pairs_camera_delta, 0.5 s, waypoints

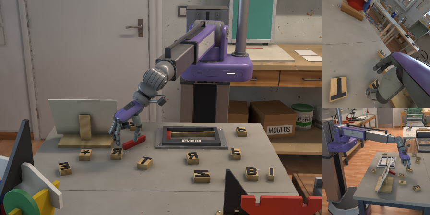R -119 111 1416, -3 95 32, -90 12 -43, 48, tips 15 16 122, 24 79 123, 7 79 123, -8 31 78, -18 32 70. Base. Camera 673, 0 -94 -34

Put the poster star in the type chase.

position x=-133 y=+1 z=+30 rotation rx=+0.4 ry=+22.2 rz=+7.6 grip=+1 thumb thumb_x=+0 thumb_y=+0 thumb_z=+0 index index_x=+0 index_y=+0 index_z=+0 middle middle_x=+0 middle_y=+0 middle_z=+0 ring ring_x=+0 ring_y=+0 ring_z=+0 little little_x=+0 little_y=+0 little_z=+0 | base forward=+0 left=+0 turn_left=+0.0
